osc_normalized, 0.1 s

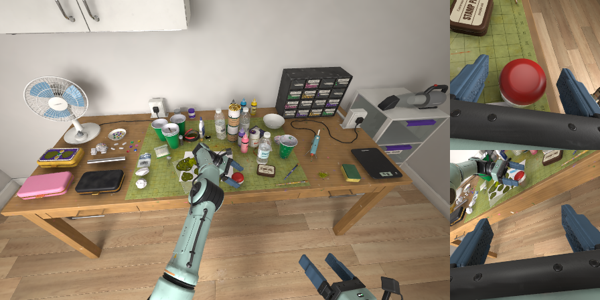R 303 -42 224, 46 81 -35, 70 -58 -42, 94. L 498 368 61, 36 -71 -60, -89 -45 1, 94. Camera 19 52 804, 55 46 -70, 64 -77 0

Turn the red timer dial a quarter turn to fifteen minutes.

[0.000, 0.000, 0.000, 0.000, 0.000, 0.000, -1.00, -0.012, 0.032, 0.037, 0.000, 0.000, 0.000, -0.99]
